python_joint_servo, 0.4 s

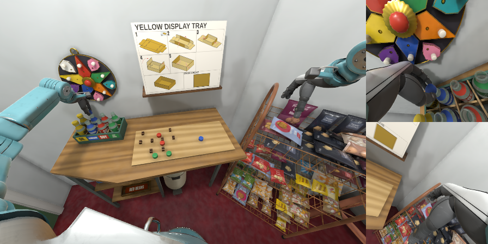R joints 74 39 -41 97 50 -99 36, 565 -254 338, 0 0 -100, 100 0 0, 96, tips 15 -12 123, 21 106 124, 4 106 125. L joints 41 66 -24 64 48 -63 33, 494 670 162, 0 0 -100, -72 -69 0, 21, tips 15 -29 124, 21 -66 126, 4 -64 125. Torso joints 384. Base. Camera 123 22 594, 69 19 -70, 26 -96 0
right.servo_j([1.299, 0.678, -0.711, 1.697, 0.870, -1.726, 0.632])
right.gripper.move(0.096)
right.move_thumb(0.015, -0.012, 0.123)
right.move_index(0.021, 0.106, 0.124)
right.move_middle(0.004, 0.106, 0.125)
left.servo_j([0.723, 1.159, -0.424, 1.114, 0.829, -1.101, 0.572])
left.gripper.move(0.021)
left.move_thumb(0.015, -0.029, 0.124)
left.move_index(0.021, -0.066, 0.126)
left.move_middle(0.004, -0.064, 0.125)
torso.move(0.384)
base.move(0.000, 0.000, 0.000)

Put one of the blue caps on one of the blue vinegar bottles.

left.servo_j([0.722, 1.156, -0.425, 1.114, 0.824, -1.097, 0.576])
left.gripper.move(0.007)
left.move_thumb(0.016, -0.039, 0.121)
left.move_index(0.021, -0.058, 0.124)
left.move_middle(0.004, -0.060, 0.124)
